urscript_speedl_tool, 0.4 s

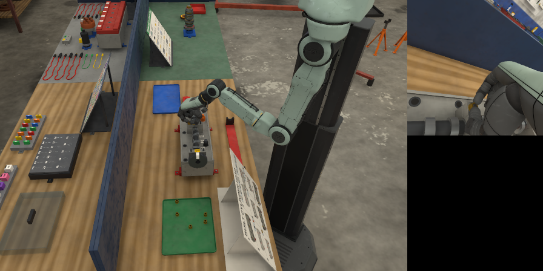R -50 1064 1264, 0 100 0, -91 0 42, 0, tips 23 42 128, 25 69 130, 8 52 87, -14 48 77. Base. Camera 1247, 1 67 74, 100 -2 0

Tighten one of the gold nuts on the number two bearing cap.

speedl(in_tool([0.000, -0.003, -0.001, 0.00, 0.00, 0.58]), a=5)
rq_move(254)
set_thumb([0.000, 0.009, -0.006])
set_index([0.001, -0.012, -0.007])
set_middle([0.000, 0.001, -0.012])
set_ring([0.000, 0.001, -0.009])
set_base([0.000, 0.000, 0.000])
